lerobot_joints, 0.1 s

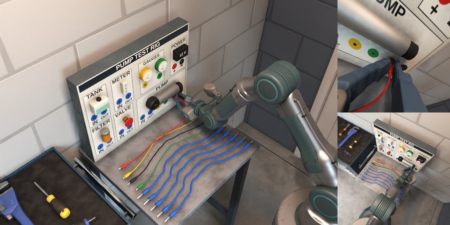R joints -2 40 112 12 -47 156, 772 -13 964, 96 -12 -27, -3 -95 30, 8. Torso joints 134. Base. Camera -77 804 2057, 53 -47 -71, -67 -75 0
{"j1.pos": -1.8, "j2.pos": 40.2, "j3.pos": 112.0, "j4.pos": 11.7, "j5.pos": -47.4, "j6.pos": 156.3, "grip.pos": 9, "t1.pos": 134.3, "forward.pos": 0.0, "left.pos": 0.0, "turn_left.pos": 0.0}

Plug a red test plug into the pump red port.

{"j1.pos": -1.9, "j2.pos": 40.6, "j3.pos": 111.2, "j4.pos": 11.9, "j5.pos": -46.9, "j6.pos": 156.1, "grip.pos": 0, "t1.pos": 134.3, "forward.pos": -0.1, "left.pos": 0.0, "turn_left.pos": 0.0}
